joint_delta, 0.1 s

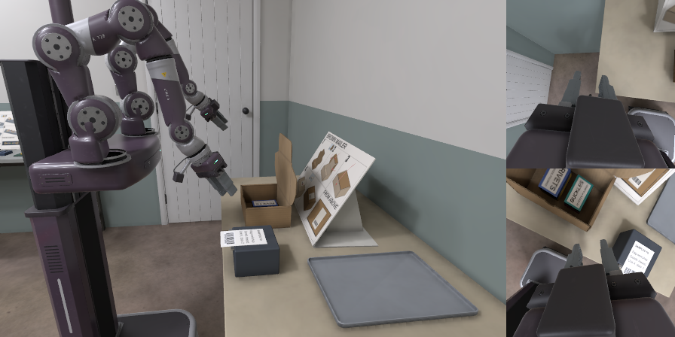R joints -11 -16 72 113 1 -21 -31, 370 -123 146, 54 10 -84, 57 -77 28, 36. L joints 25 -13 33 135 1 -21 -39, 378 348 276, 64 31 -70, -4 -90 -43, 36. Torso joints 751. Base. Camera 346 -928 459, 12 95 -29, 99 -13 0

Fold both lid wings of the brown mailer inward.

R500500500500499501500500 B500500499
